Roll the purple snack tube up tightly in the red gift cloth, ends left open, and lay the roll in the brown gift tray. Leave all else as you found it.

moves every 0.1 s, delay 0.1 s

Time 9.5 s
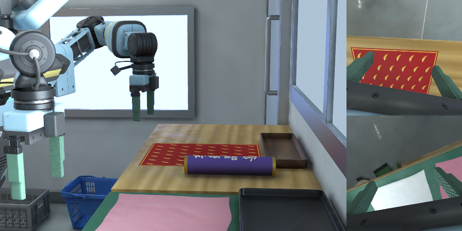C510 R441562457499600500528500596110e368491437 L474566640500600500528500596110e428503702

hold
B504497500
B515490500
B528482500
B537476500
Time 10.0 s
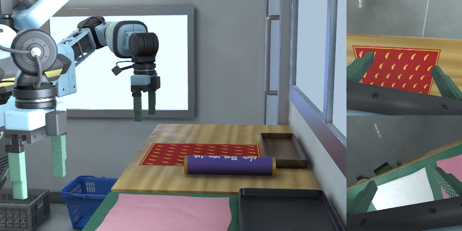C510 R443561454500600499528501596110e370491435 L476565637501600499528500596110e430503700

B538475500
B532479500
B520487500
hold
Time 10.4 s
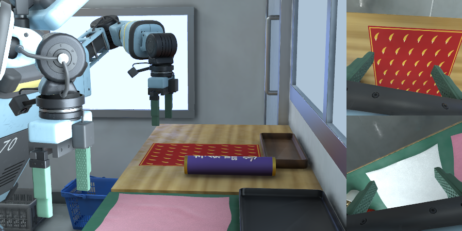C510 R456562439499600500528500596110e382491421 L489566622500600500528500596110e442503686

hold
hold
hold
hold
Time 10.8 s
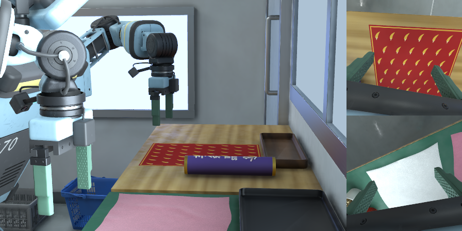C510 R456561440499600500528501596110e383491419 L489566622500600500528500596110e443503684

hold
hold
L509500492500499500475
L520501482500497500500
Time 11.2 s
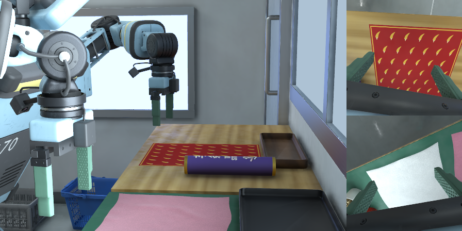C510 R456562439499600500528500596110e383491419 L489566622500600500528500596110e443503684

L529502473500496500500
L535502468500496500500
L537502466500495500500
L537503466500495500500
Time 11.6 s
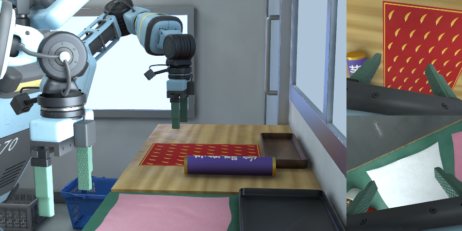C510 R456562439499600500528501596110e383491419 L503566610500600500522500597085e456491671

L537502465499495500500
L537502465499496499500e533504465
L537502466500496499500e534517471
L537502467500495499500e533524473
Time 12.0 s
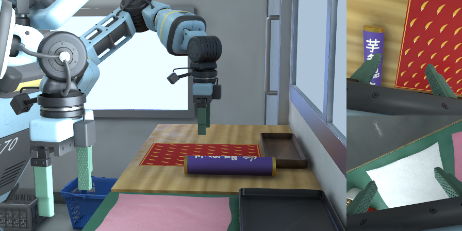C510 R456562439499600500528501596110e383491419 L519568594500600500516500599085e471487653

L537503467500495499500e531526472
L536503468500495499500e528526471
L529506473500496500500e522524474
L521508480e516519479
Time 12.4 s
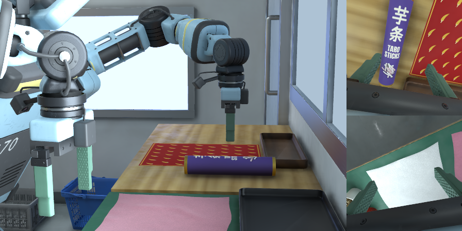C510 R456562439499600500528501596110e383491419 L535569580500600500509500600085e485498640

L511505491499499499500e507510492
L504501497
hold
hold
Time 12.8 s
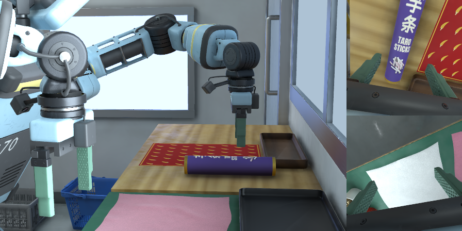C510 R456562439499600500528501596110e383491419 L539571576500600500507500600085e489504635

L495512499501501500500e503511504
L490524497501502500500e505517505
L487533497500502500500
L487534496499503500500
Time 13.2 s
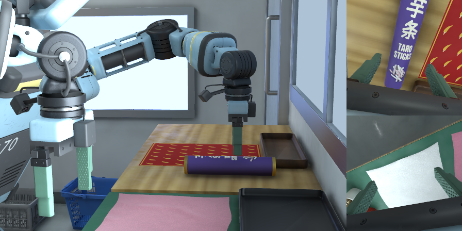C510 R456562439499600500528500596110e383491419 L536578575500600500509500600085e490507636

L491530497
L496522498500501500500
L498513499
L500504500
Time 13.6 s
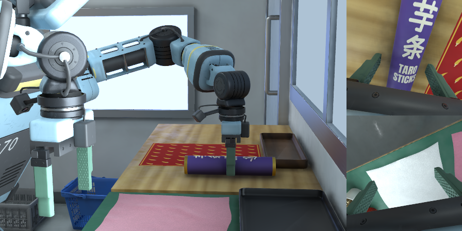C510 R456562439499600500528500596110e383491419 L533589574500600500511500599085e492512636

hold
hold
L500500500500500500460
hold
hold
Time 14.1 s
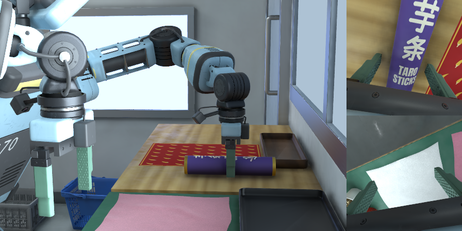C510 R456562439499600500528500596110e383491419 L533590574500600500511500599077e492512636

hold
hold
hold
L500498500500500500496
L500487500
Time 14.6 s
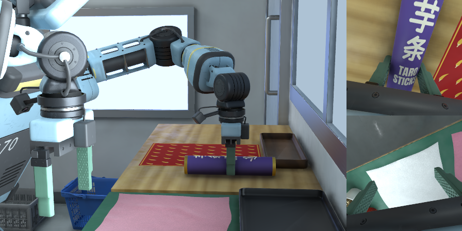C510 R456562439499600500528500596110e383491419 L533590574500600500511500599048e492512636

L499475503500502500500
L494474513500510500500
L488480524500519500500
L485490531500524500500
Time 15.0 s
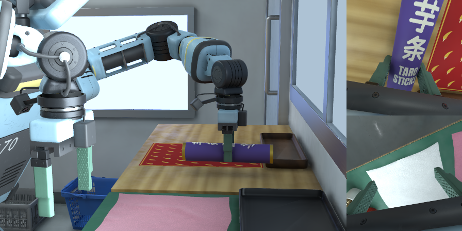C510 R456562439499600500528500596110e383491419 L531581578500600500522500598048e490509639

L484497535500526501500e484508538
L483500536500527501500
L483500535500528501500
L483499535501528500500
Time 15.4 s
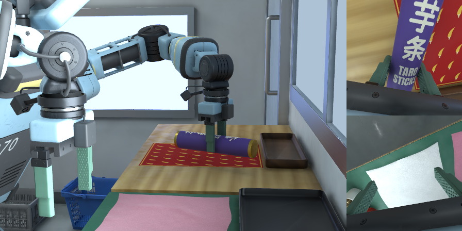C510 R456562439499600500528500596110e383491419 L524579593500600499558500581048e482511655

L483500536501527500500
L483500536500528501500
L483500535500528501500
L483500535500528500500
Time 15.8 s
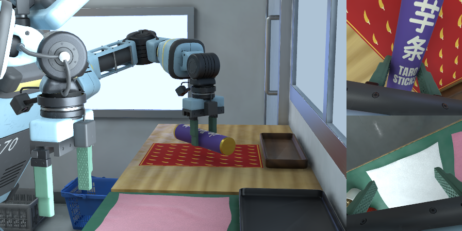C510 R456562439499600500528500596110e383491419 L516579609500600500587500550048e472515670

L484501534500528500500
L485507532501527501500
L487513529501527501500
L490515522500523500500
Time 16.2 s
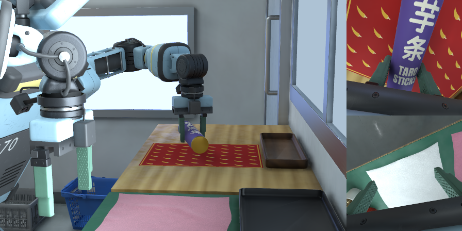C510 R456562439499600500528500596110e383491419 L509581624500600500599500510048e460522681

L493514515500517500500
L496508507500509500500
hold
hold
